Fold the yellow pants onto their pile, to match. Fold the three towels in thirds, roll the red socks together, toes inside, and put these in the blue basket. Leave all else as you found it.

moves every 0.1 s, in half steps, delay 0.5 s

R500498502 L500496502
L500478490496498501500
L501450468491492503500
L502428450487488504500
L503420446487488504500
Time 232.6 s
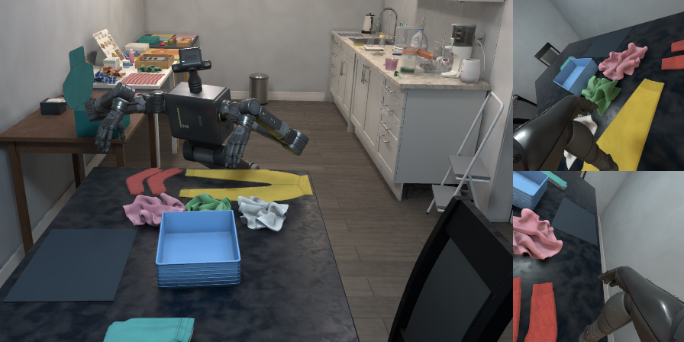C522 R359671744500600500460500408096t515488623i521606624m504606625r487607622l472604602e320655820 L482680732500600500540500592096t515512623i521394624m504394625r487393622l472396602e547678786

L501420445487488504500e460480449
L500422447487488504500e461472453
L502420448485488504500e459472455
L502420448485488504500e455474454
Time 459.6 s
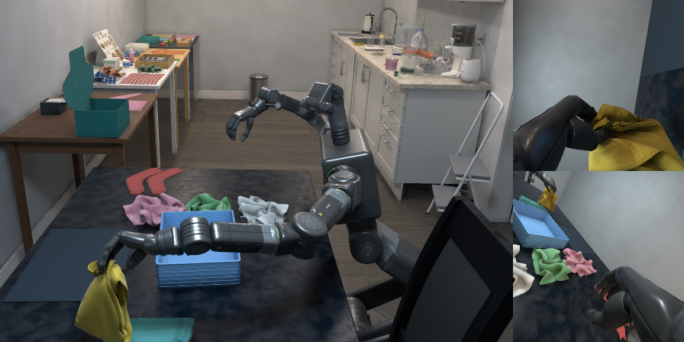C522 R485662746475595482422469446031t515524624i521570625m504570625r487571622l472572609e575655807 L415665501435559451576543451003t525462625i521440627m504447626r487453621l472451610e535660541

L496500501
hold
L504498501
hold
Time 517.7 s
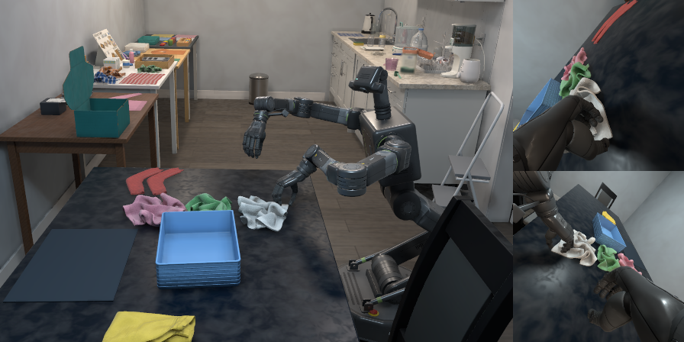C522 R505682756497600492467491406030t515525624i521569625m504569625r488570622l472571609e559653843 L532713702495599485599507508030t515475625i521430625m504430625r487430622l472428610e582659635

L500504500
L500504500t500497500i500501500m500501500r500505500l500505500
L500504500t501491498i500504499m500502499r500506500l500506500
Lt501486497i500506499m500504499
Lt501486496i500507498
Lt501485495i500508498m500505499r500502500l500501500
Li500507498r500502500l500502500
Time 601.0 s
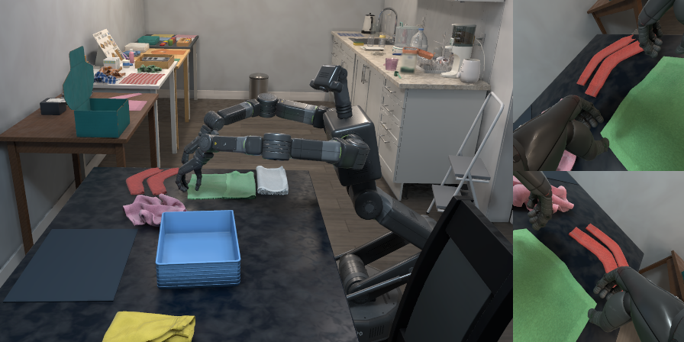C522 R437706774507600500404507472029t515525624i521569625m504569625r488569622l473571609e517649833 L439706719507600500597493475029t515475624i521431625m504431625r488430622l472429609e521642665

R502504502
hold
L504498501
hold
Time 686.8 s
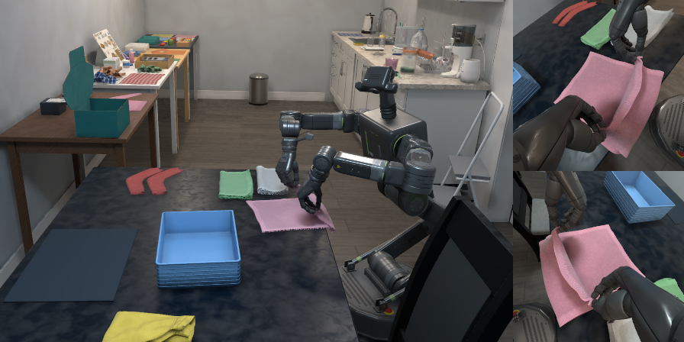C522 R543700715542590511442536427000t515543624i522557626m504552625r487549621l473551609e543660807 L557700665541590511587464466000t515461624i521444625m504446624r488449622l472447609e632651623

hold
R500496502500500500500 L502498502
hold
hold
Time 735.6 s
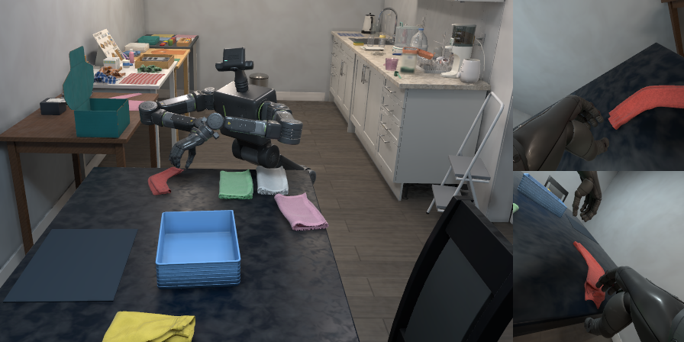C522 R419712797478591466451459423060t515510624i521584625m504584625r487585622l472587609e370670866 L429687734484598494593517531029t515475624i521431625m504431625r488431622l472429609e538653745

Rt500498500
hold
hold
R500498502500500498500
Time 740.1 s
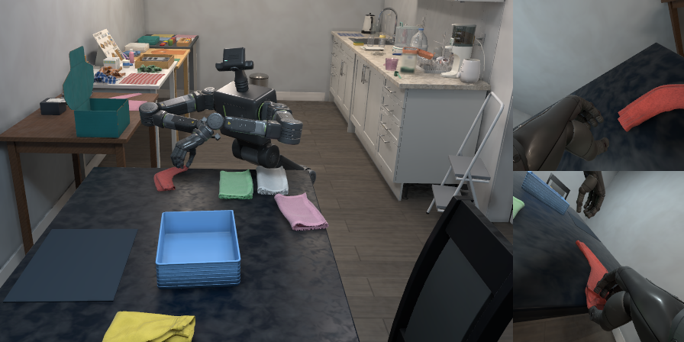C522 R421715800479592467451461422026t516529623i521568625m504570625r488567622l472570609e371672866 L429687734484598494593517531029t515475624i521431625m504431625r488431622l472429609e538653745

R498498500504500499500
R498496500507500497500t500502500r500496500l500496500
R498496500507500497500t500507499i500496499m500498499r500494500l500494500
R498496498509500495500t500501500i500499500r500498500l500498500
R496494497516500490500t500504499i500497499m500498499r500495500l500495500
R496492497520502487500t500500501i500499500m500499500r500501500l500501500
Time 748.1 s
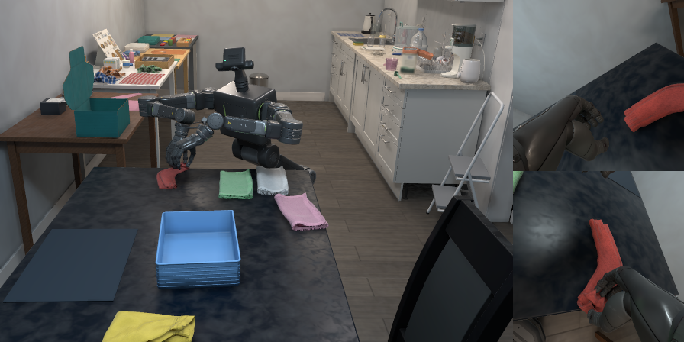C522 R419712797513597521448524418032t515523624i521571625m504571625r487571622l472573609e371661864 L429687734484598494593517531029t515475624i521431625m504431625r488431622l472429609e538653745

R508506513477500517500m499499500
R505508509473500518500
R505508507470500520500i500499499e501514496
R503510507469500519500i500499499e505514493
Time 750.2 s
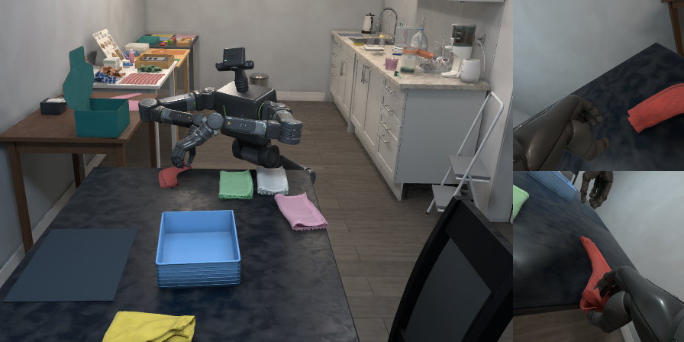C522 R422715801489598484448481417034t515522624i521572625m504572624r487572622l472574609e370667866 L429687734484598494593517531029t515475624i521431625m504431625r488431622l472429609e538653745

R493484491511500492500t500506499i500496500m500497500r500497500l500496500
R495488495500500498500t500501500i500499500m500499500r500498500l500498500
R496492497491500505500t500504499i500498499m500498499r500497500l500497500
R498496500486500510500t500498501i500499500m500497500r500501500l500501500
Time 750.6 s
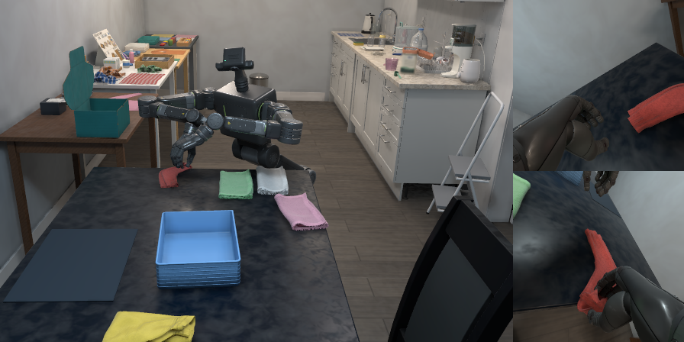C522 R422713801500600502447502415032t515525624i521571625m504572625r487570622l472572609e370663867 L429687734484598494593517531029t515475624i521431625m504431625r488431622l472429609e538653745

R498496498484500510500t500502500i500498500m500499500r500497500l500497500
R498496498484500510500t500505499i500497500m500499500
R496498499484500510500t501511497i500494499m500497499r500496500l500496500
R498500502484500510500
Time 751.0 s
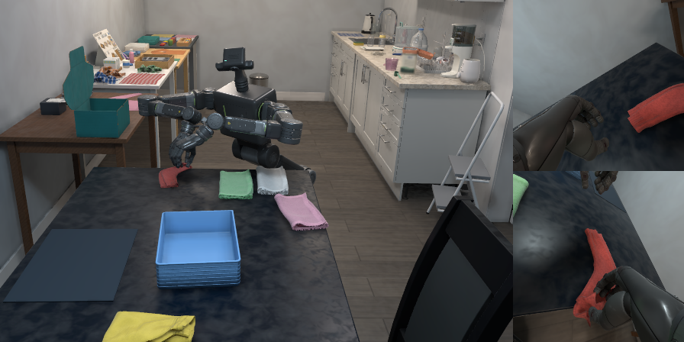C522 R421710799504600506447507416026t515528624i521568625m504570625r487567622l473569609e370661867 L429687734484598494593517531029t515475624i521431625m504431625r488431622l472429609e538653745

R500502502484500510500i500496499
R502502502484502510500t500503500m500498500r500499500l500499500e501504496
R502502502484500510500t500502500i500498500r500499500l500499500
R502502502484500512500t500502500r500498500
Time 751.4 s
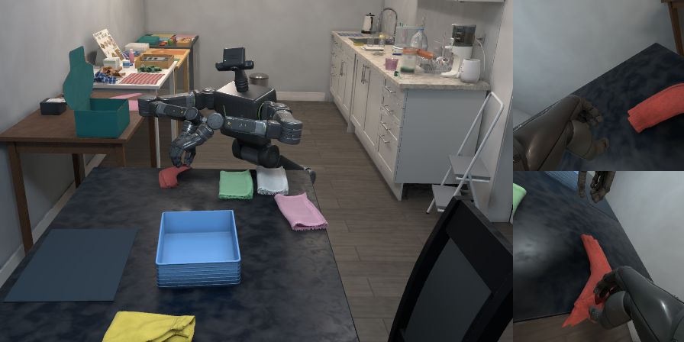C522 R420710798497600496447495416021t515531624i521566625m504568625r487564622l472566609e369661867 L429687734484598494593517531029t515475624i521431625m504431625r488431622l472429609e538653745

R501502504489500508500t500502500i500498500m500498500r500498500l500498500
R502502502504500499500t500502500i500498500r500498500l500498500
R498502500518500487500t500502500i500498500m500498500r500498500l500498500
R498502500527500482500t500502500i500498500m500498500r500498500l500498500
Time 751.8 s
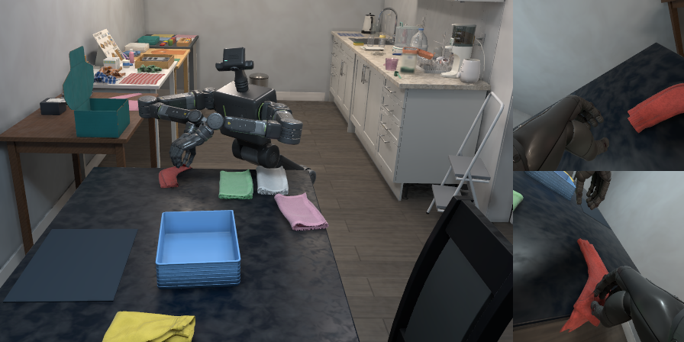C522 R420711798491598485447482417009t516539622i521561624m504565624r487562622l472564609e369663867 L429687734484598494593517531029t515475624i521431625m504431625r488431622l472429609e538653745

R498502500527500482500t500502500i500498500m500498500r500498500l500498500
R500500500527500482500t500502500i500498500m500498500r500498500l500498500e500484498
R498500500527500482500t500502499i500498499r500498500l500498500
R500502500527500482500t500503499i500498499m500498499r500498500l500498500
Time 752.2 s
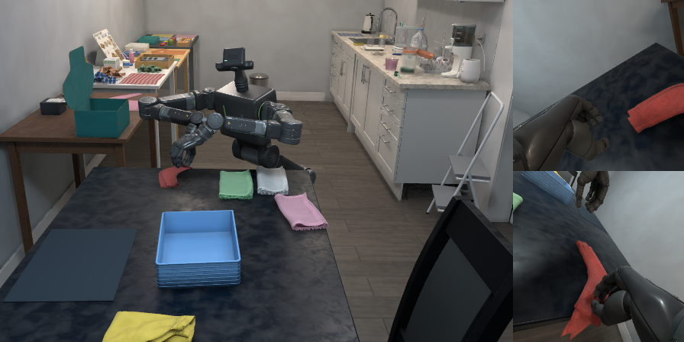C522 R420711798488598483448479417005t516541622i521559624m504563624r487560622l472562609e370664866 L429687734484598494593517531029t515475624i521431625m504431625r488431622l472429609e538653745

R500502500525500484500i500498499r500498500
R500500500516500488500m500498500
R500498502
hold
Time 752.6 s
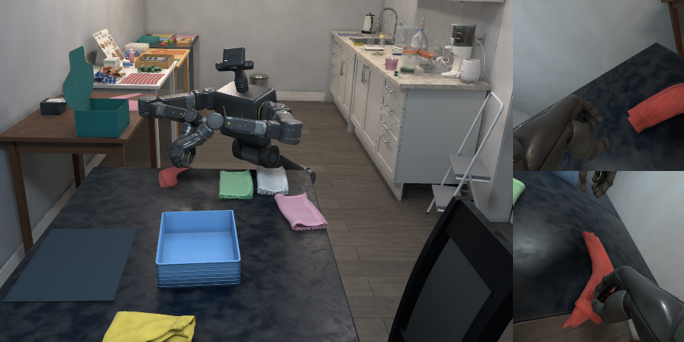C522 R420712798501600502446502416000t516543622i521557624m505561624r487558622l472560609e369662867 L429687734484598494593517531029t515475624i521431625m504431625r488431622l472429609e538653745

Rl500499500
Ri499497500
hold
Rt500501500
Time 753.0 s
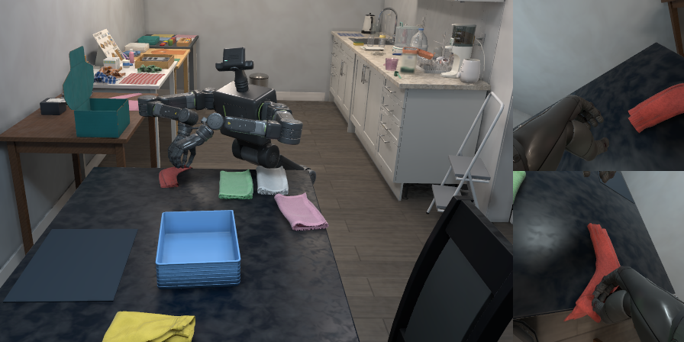C522 R420713798510598516447519417000t516544621i521557624m505559624r487555622l472558609e370661866 L429687734484598494593517531029t515475624i521431625m504431625r488431622l472429609e538653745

R501496504502500498500t500497501i500501500m500501500r500502500l500502500
R503496507504500499500t499489503i501506501m499505501r500507500l500507500
R503496509505500497500t499487503i501508501r500509500l500508500
R503496507t500489502m500505501l500507500
R503496507505500497500t500491500i500507500m500505500r500506500l501507500
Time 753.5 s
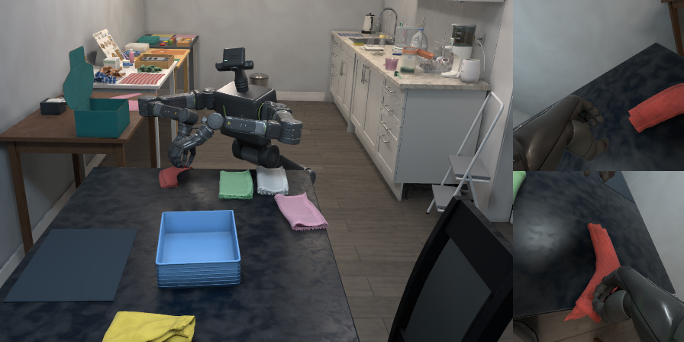C522 R420713798510598516447519417000t516544621i521556624m505558624r487555622l472557609e370661866 L429687734484598494593517531029t515475624i521431625m504431625r488431622l472429609e538653745

R505496507t500496500m500503500r500503500l501504500
R503496509504500499500t500494500i500508500m500507500r500506500l500506500
R505496509505500497500t500497500m500504500r500503500l500503500
R503494509t500493500i500509500m500508500r500506500l500506500
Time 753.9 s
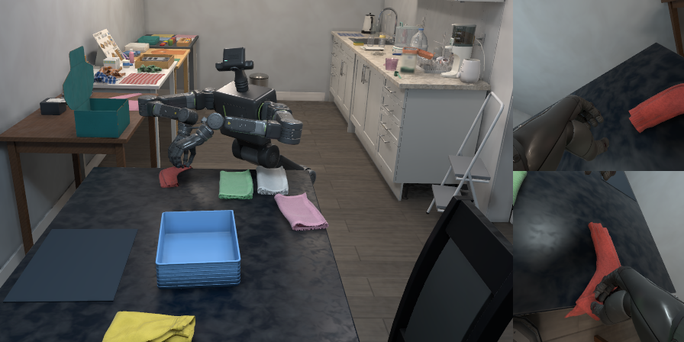C522 R420712799511598518448522418010t515536624i521560625m504562625r487561622l472563609e370661866 L429687734484598494593517531029t515475624i521431625m504431625r488431622l472429609e538653745

R503496507500500500500t500496500m500505500r500503500l500503500
R505500509493500503500t500493500i499509500m500507500r500506500l500506500
R506502511489500506500m500503500
R506502511487500508500t500494500i500508500m500505500r500506500l500506500
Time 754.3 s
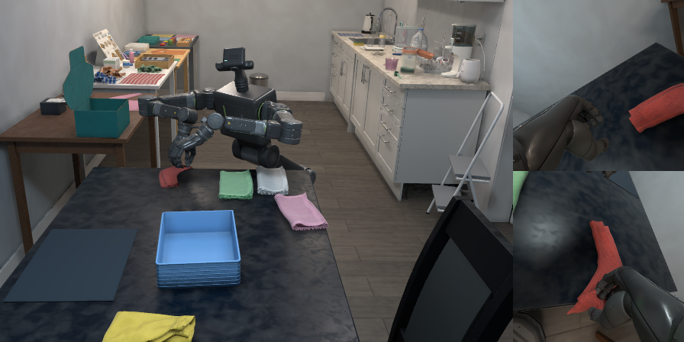C522 R421712800513597521448525418024t515528624i521567625m504567625r487567622l473569609e370661865 L429687734484598494593517531029t515475624i521431625m504431625r488431622l472429609e538653745

R506502511486500510500t500495500i500507500r500505500l500505500
R506502511486500510500t500494500i500508500m500506500r500506500l500506500
R506504511487500508500i500507500m500506500
R504504511487500508500t500495500i501507500m500508500r500505500l500505500e500498502
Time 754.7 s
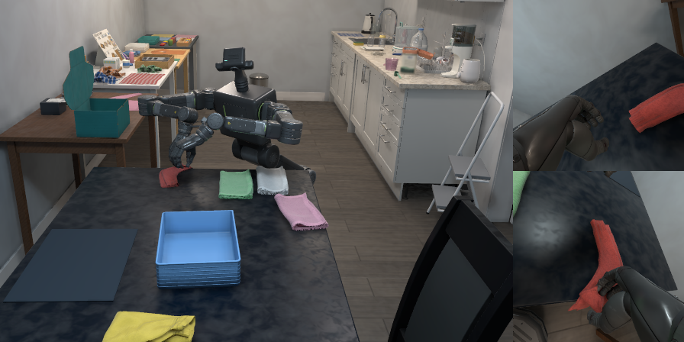C522 R422712801513597521448525418038t515522624i521576625m504574625r487573622l472575610e370661866 L429687734484598494593517531029t515475624i521431625m504431625r488431622l472429609e538653745

R504502511487500508500t500496500i501506500m500507500r500504500
R504502511486500510500t500494500i501506500m500508500r500505500l501502500
R506504511484500510500m500506500r500504500l501502500
R505508509480500513500i500499500l500502500
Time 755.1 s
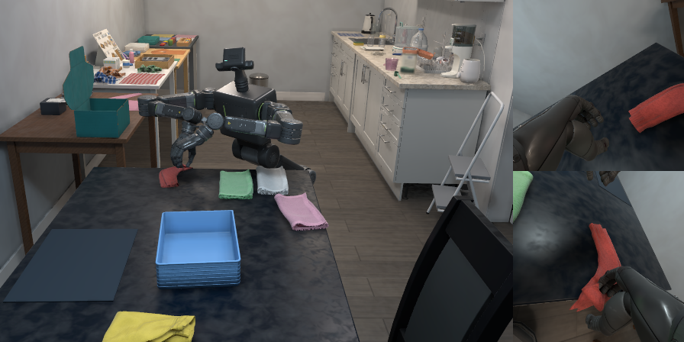C522 R423712803507599511447513416051t515515624i520583625m504580625r487580622l472582610e369661867 L429687734484598494593517531029t515475624i521431625m504431625r488431622l472429609e538653745

R503510507477500515500t500498500i500497501m500503501r500502500l500503499
R503510507475500516500m500501501
R505510507475500516500i500498500l500502499
R505512507475500516500m500499500r500501500
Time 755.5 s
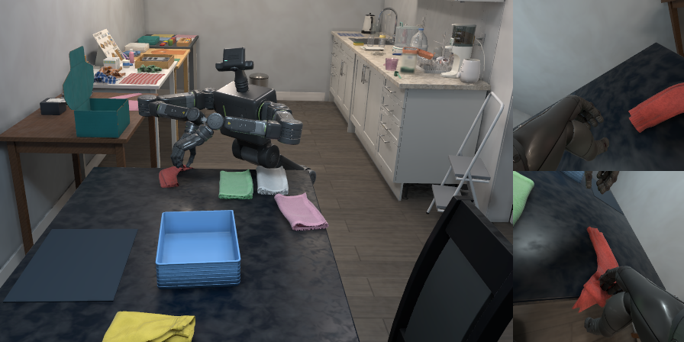C522 R424713804501600502446502416065t515509624i521590625m504588625r487585622l472587610e369661867 L429687734484598494593517531029t515475624i521431625m504431625r488431622l472429609e538653745

R503510505477500515500t500502500i500497500m500496500r500498500l499501500e508516487
R500504502484500512500i500497500m500495500
R498500498489500506500t500505500i500494500m500495500r500495500l499499499
R496500497491500505500m500495500
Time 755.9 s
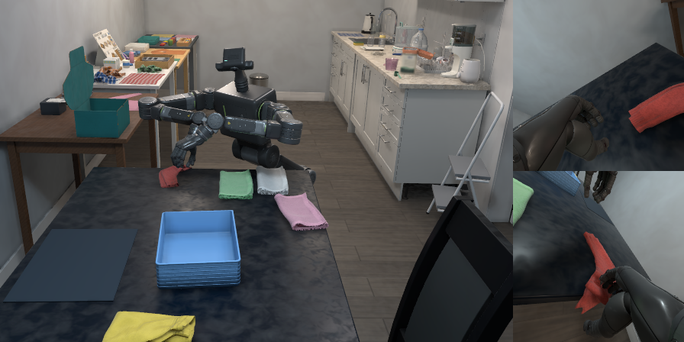C522 R424715805491599487447484417070t515506624i521590626m504592625r487588622l473588610e370665866 L429687734484598494593517531029t515475624i521431625m504431625r488431622l472429609e538653745

R496500497491500505500t500505500i500495500m500495500r500495500l500498499
R496498497491500507500t500504500i500496500m500495500r500496500l500497500
R496500497491500507500t500504500i500495500m500495500r500495500l500494500
R497500495491500507500t500504500i500496500m500495500r500496500
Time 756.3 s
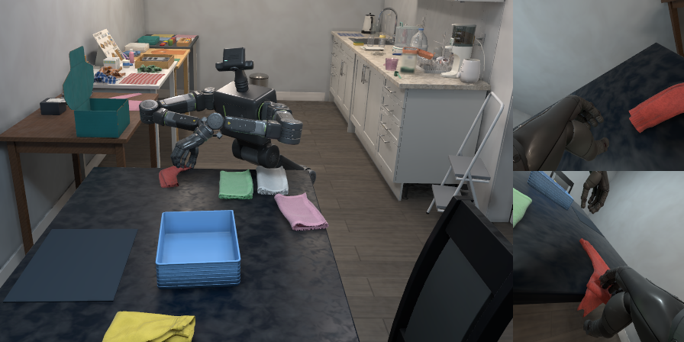C522 R424717805482594472450466420066t515507624i521587625m504589626r487587622l473588610e371668864 L429687734484598494593518531029t515475624i521431625m504431625r488431622l472429609e538653745

R497498495491500505500t500504500i500495500m500495500r500495500l500495500
R496498497491500505500t500504500i500496500m500494500r500496500l500496500
R496498497493500505500t500504500i500495500m500494500r500495500l500495500
R498498498t500504500i500496500m500495500r500496500
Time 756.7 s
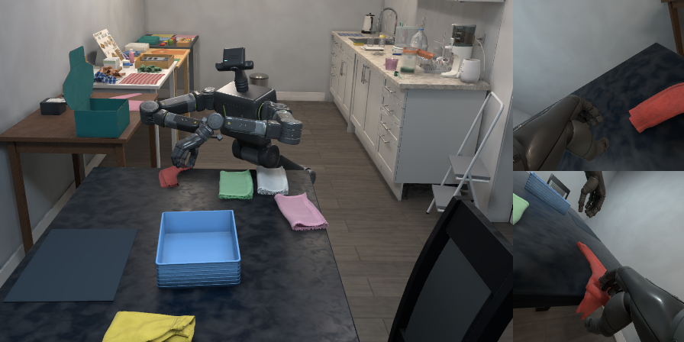C522 R423717804478591466451460423055t515512624i521581625m504583626r487582622l473585609e372670863 L429687734484598494593517531029t515475624i521431625m504431625r488431622l472429609e538653745

R498496498500500500500t500504500i500495500m500494500r500495500l500495500
R496494497t500504500i500496500
R496494497502500498500t500504500i500495500m500494500r500495500l500495500
R496496497t500504500
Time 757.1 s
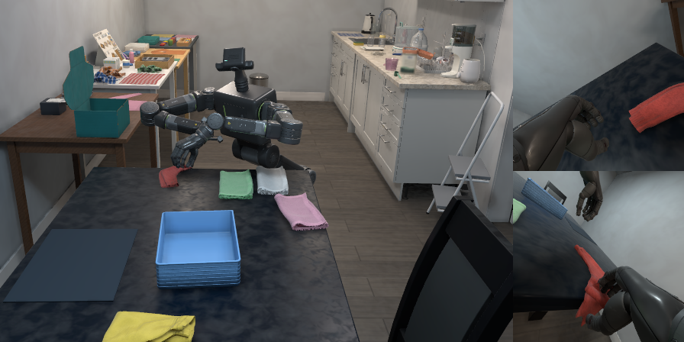C522 R422717802475588460453453426045t515517624i521576625m504577626r487576622l473578609e372671863 L429687734484598494593517531029t515475624i521431625m504431625r488431622l472429609e538653745

R498496498t500505500
Rt500503499m500498499r500495500l500495500
Rt500501500r500499500l500499500
Rt500502500i500499500m500498500r500497500l500497500
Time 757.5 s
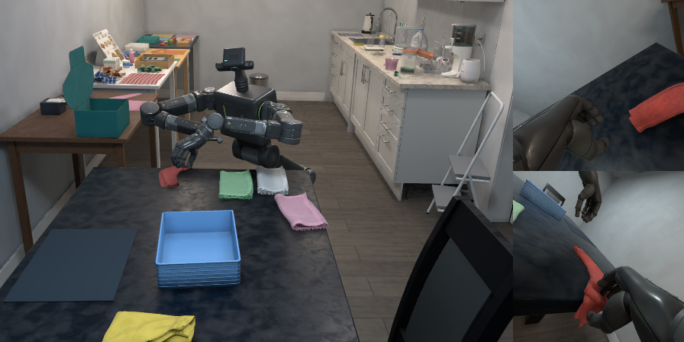C522 R422716801474588459453452426035t515521624i521570625m504571626r487571622l472572609e372671863 L429687734484598494593517531029t515475624i521431625m504431625r488431622l472429609e538653745

Rt500506499i500497499m500497499r500496500l500497500
Rt500499500i500501500m500501500r500503500l500503500 L499500506
R500498502505500497500m500502500l500505500 L481510517500508502500
R501498504509500493500t500495501i500504501m500504501r500506500l500506500e495486503 L458522534500514502500
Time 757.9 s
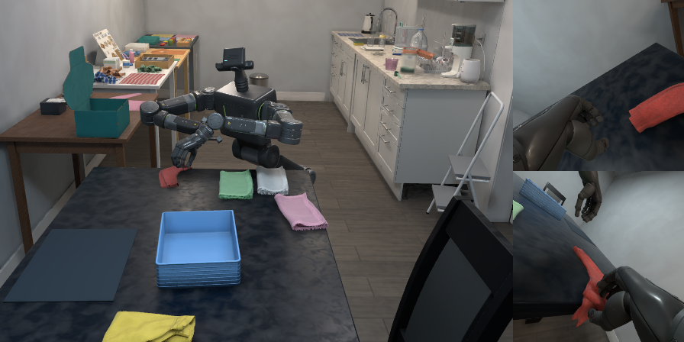C522 R421716801474588460453452426026t515526624i521567625m504567625r487566622l472567609e372670863 L429687734484598494593517531029t515475624i521431625m504431625r488431622l472429609e538653745

R499496504511500492500m500504500r500504500l500504500 L444530544500520502500
R501496504511500492500t500498500i500503500m500504500 L440532545500520502500
R502496502511500492500t500498500i500503500m500504500r500503500l500502500 L442532545500520502500e447514500
R502496502511500492500r500501500 L444530544500520502500e447512502
R500492502511500492500t500498500i500503500m500502500r500502500l500502500 L458532536500516502500
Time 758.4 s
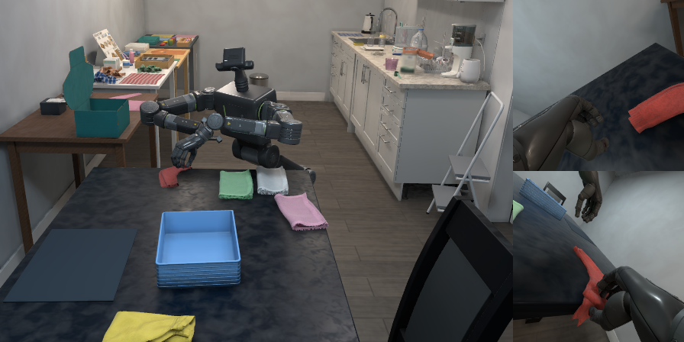C522 R422716801475589461453454425025t515527624i521567625m504567625r487566622l472569609e372670863 L428688735483598494594518530029t515475624i521431625m504431625r488431622l472429609e537653745

R500488502514500490500t500498500m500502500l500502500 L472536524500512502500
R500488502516500490500m500501500 L485538518500510502500
R502486500516500490500t500498500r500502500l500502500 L487538518500510502500
R500486500516500490500m500499500 L485538518500510502500
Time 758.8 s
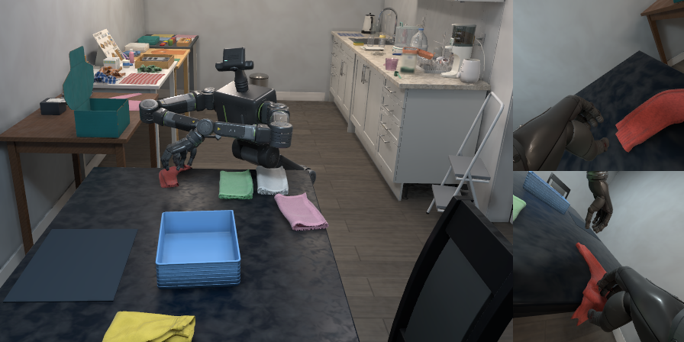C522 R422716801480593468450462422032t515524624i521571625m504572625r487571622l472573609e371667864 L416695744481598497597519517029t515475624i521431625m504431625r488431622l472429609e527656745

R500486500516500490500t500498500 L485536518500510502500
R500486502 L490528513
R501486504500500498500i500501500m500501500r500501500l500501500 L497518506
R503486505496500501500m500501500 L500512502
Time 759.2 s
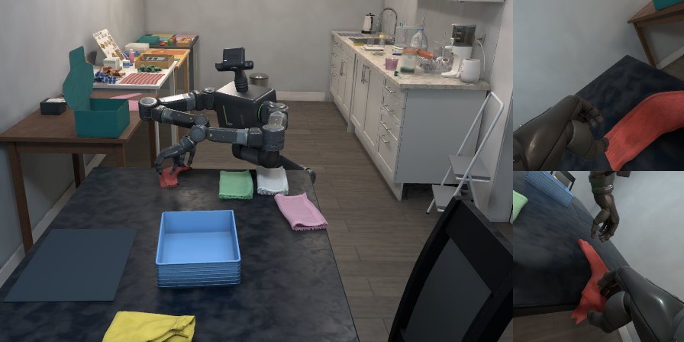C522 R422714802486596477448473419037t515522624i521573625m504574625r487572622l472575609e370665866 L409702749480598498598520507029t515475624i521431625m504431625r488431622l472429609e521660745

R503488505495500503500 L502512500
R504490503495500505500e501490496 L503506496
R503494505493500505500 L506502489
R503494505491500505500 L507498485t500501500
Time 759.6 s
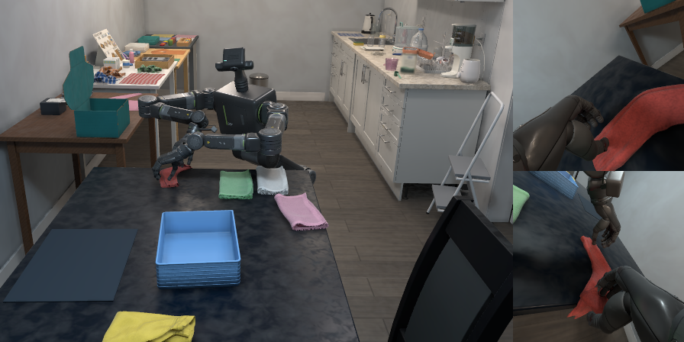C522 R422712802492599487447485417038t515520624i521573625m504573625r487574622l472576609e370662866 L406710752479598500598521501029t515475624i521431625m504431625r488431622l472429609e518664746

R503496505491500505500 L508500485
R501496504491500507500 L507498485
R503496505491500507500 L507498485t500502501
R503494505491500507500 L507498485
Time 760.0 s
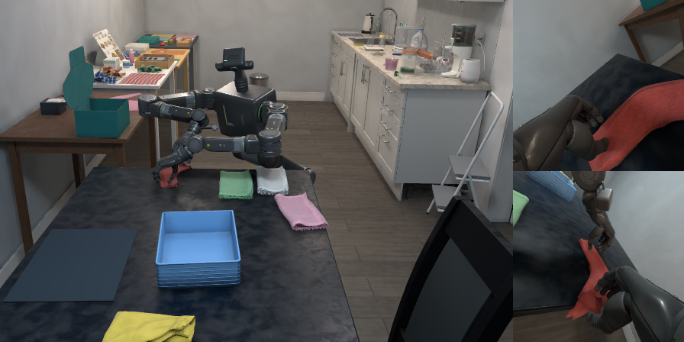C522 R422710802490598484447481417040t515520624i521574625m504574625r487575622l472577609e370661866 L406712752479598500598521501028t515474624i521431625m504431625r488431622l472429609e518666746

R503494505491500505500 L508498485
R501496504493500503500 L510486487
L511472492e511484498
L513460496e511478496
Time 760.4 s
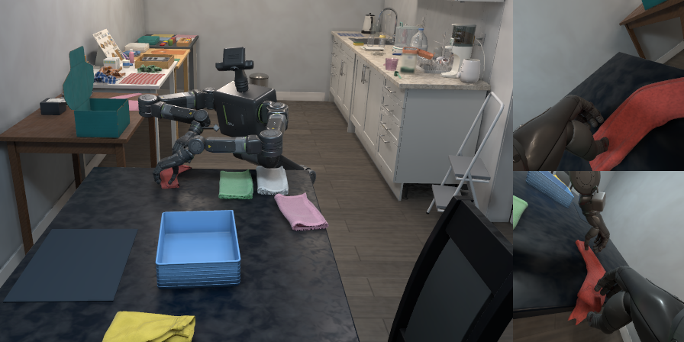C522 R423709803486597478448474418040t515520624i521574625m504574625r487575622l472577609e370661865 L407712749479598500598521501028t515474624i521431625m504431625r488431622l472429609e519666746

L512460498
L508474499t500499499
hold
L502496502
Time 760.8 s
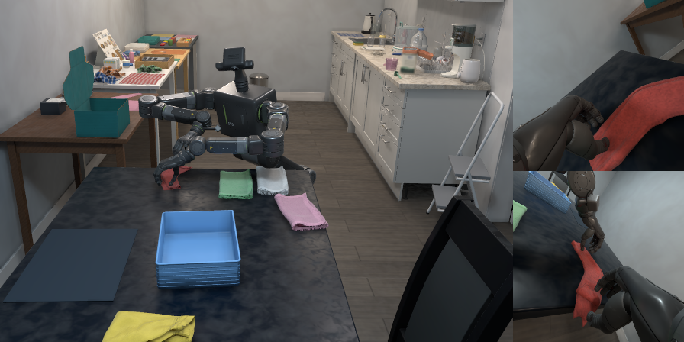C522 R423708803483595473449468420040t515520624i521574625m504574625r487575622l472577609e371662865 L409712745479598500598521501029t515475625i521431625m504431625r488431622l472429609e521666745

hold
hold
R506502503t500497500i500503500m500503500r500503500l500503500
R509508506498500502500i500502500m500502500r500502500
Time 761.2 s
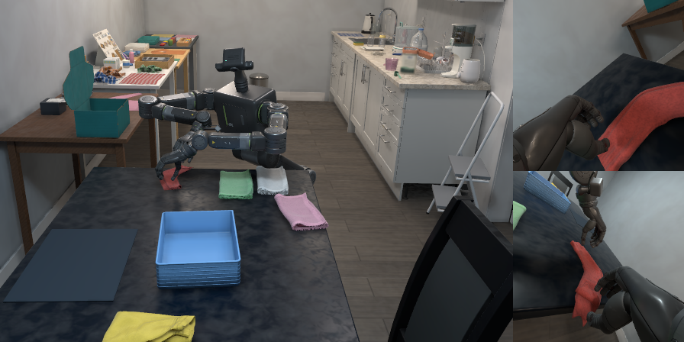C522 R423708803483595473449468420040t515520624i521574625m504574625r487575622l472577609e370662864 L411705744479598500598521501030t515476625i521431625m504431625r488431622l472429609e523662745

R509510508t500494500i500505500m500505500r500505500l500505500
R509510508t501498500i500502500m500502500r500502500l500502500
R509510506498500502500t501494500i500506500m500506500r500506500l501504500e506502491
R509510506t500498500i500502500m500502500r500502500l501501500
R505512505495500503500t500495500i500504500m500504500r500505500l500505500
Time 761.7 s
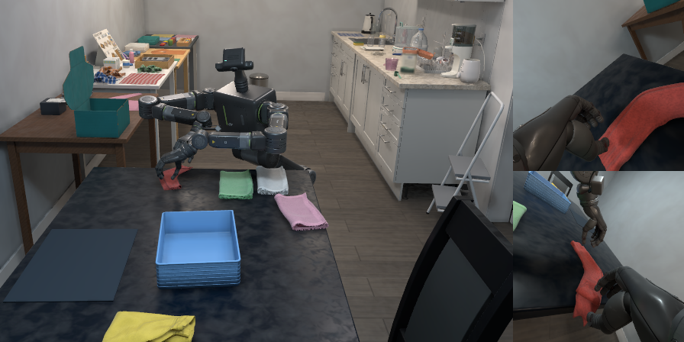C522 R423709803483595472449468420042t514519624i521576625m504576625r487576622l472578609e371663864 L411705744479598500598521501029t515475624i521431625m504431625r488431622l472429609e523662745

R503514505495500503500t500498500i500501500m500501500r500502500l500502500
R500516502493500505500t500497500i500503500m500503500r500503500l500503500
R500514500493500505500
R500516502493500505500t500498500i500502500m500502500r500502500l500502500
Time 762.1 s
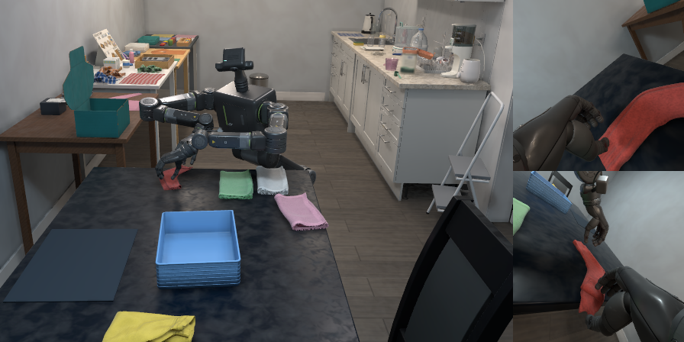C522 R425711804482594471450466421052t515514624i521580626m504581625r487581622l472583609e372665862 L411705744479598500598521501029t515475624i521431625m504431625r488431622l472429609e523662745

R500514502493500505500t500501500i500499500m500499500r500497500l500497500
R500510500491500505500t500506500i500497500m500498500r500493500l500493500
R498504498491500507500t500503500i500498500r500498500l500498500
R497500495491500507500m500499500r500496500l500497500
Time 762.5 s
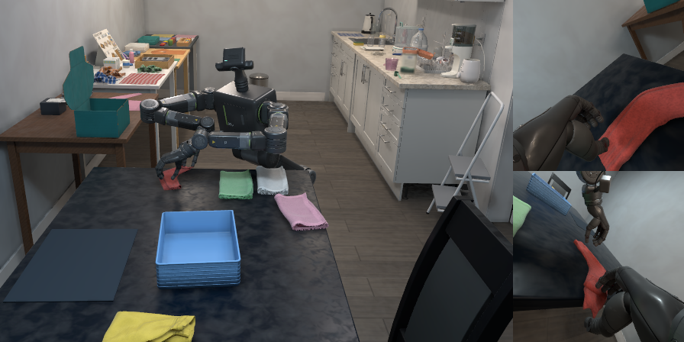C522 R425714804479592467451461422058t515510624i521583626m504583625r487584622l472586609e373667861 L411705744479598500598521501029t515475624i521431625m504431625r488431622l472429609e523662745

R497500495491500507500t500505500i500497500m500498500r500496500l500497500
R496498497491500505500t500504500i500495500m500495500r500497500l500497500
R498498498491500505500t500504500i500495500r500496500l500496500
R498498498491500507500t500503500i500495500m500495500e503498492
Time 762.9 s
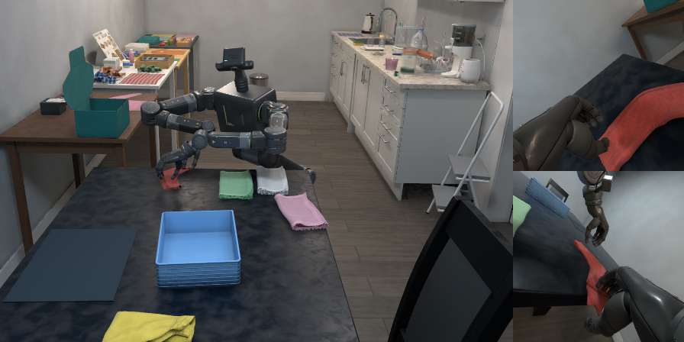C522 R425717804476590463452456424055t515513625i521583626m504583625r487580622l473582609e374670860 L411705744479598500598521501029t515475624i521431625m504431625r488431622l472429609e523662745

R498500498491500507500t500504500i500495500m500495500r500495500l500496500
R496496497t500504500i500495500m500495500l500496500
R496494497500500498500t500504500i500494500m500495500r500494500l500496500
R497492495505500497500t500504500i500494500m500495500l500495500
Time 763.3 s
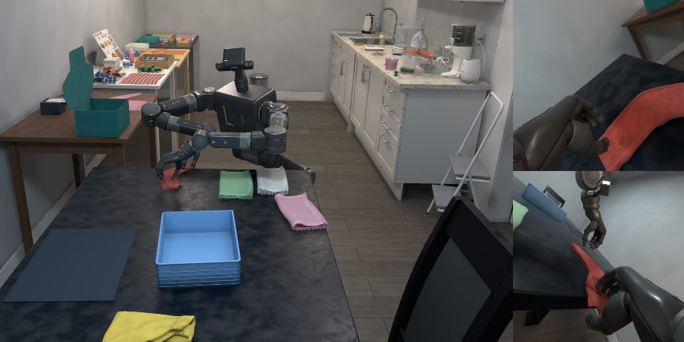C522 R424717803473586457454449427048t515517625i521579626m504580625r487577622l472579609e374671859 L411705744479598500598521501029t515475624i521431625m504431625r488431622l472429609e523662745

R497494495505500497500t500504500m500495500
Rt500503499m500499499r500496500l500495500
Rt500508498i500495499m500498499r500495500l500495500
Rt500501500i500498500m500499500r500498500l500498500
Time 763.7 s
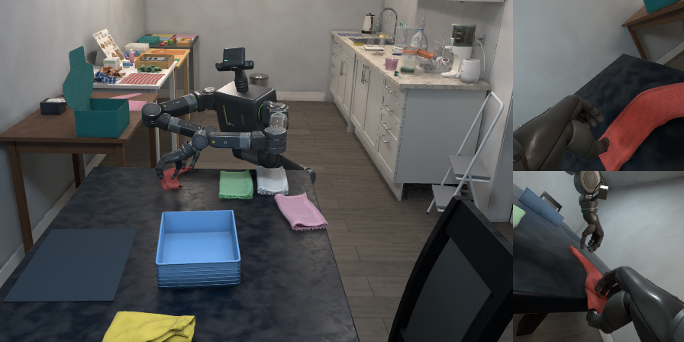C522 R424717801470583453456444430039t515520625i521574626m504574625r487573622l472575609e375671858 L411705744479598500598521501029t515475624i521431625m504431625r488431622l472429609e523662745

Rt500504499i500497499m500498500r500497499l500497500
Rt500506499i499495499m500497500
R500498502502500498500t500499500i500499500m500501500r500501500l500501500
R500496500509500495500t500502500i500497500m500499500r500499500l500499500
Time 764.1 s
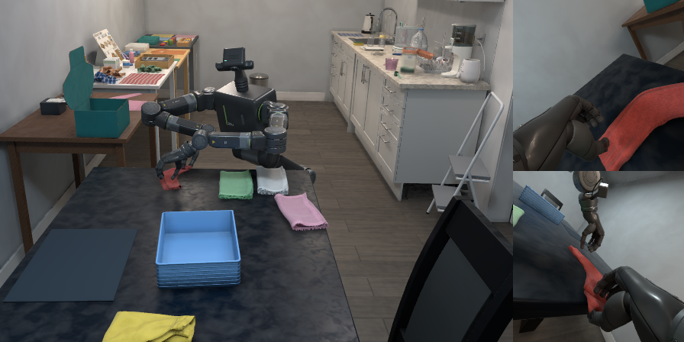C522 R423716801471585455455447428030t515525624i521569626m504570625r487567622l472569609e374670859 L411705744479598500598521501029t515475624i521431625m504431625r488431622l472429609e523662745

R498492500518500489500t500495501i500501500m500500501r500502500l500502500
R496490497523500485500t500501500i500498499m500499500r500498500l500498500
R496490497523500483500t500498501i500499500m500499500r500501500l500501500e489472516
R496492497523500485500i500500501r500498500l500498500
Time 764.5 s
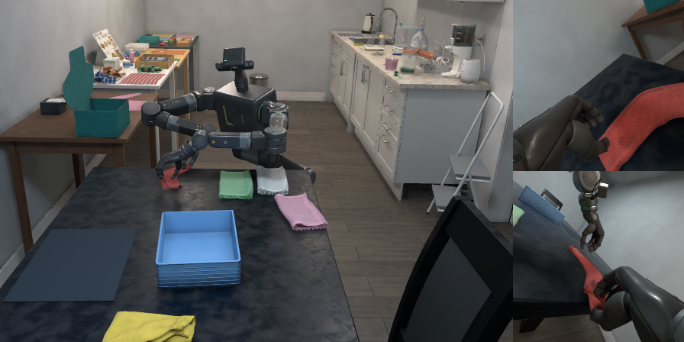C522 R423716801471585455455447428021t515531623i521566625m504568625r487564621l472566609e374670859 L411705744479598500598521501029t515475624i521431625m504431625r488431622l472429609e523662745

R496492497523500485500t500503500i500498500m500499500r500498500l500498500
R496492497523500485500t500502500i500498500m500496500r501500500l501500500
R497492495523500483500t500503499m500499500r500497500l500498500
R497492495523500483500t500500501r501500500l501500500
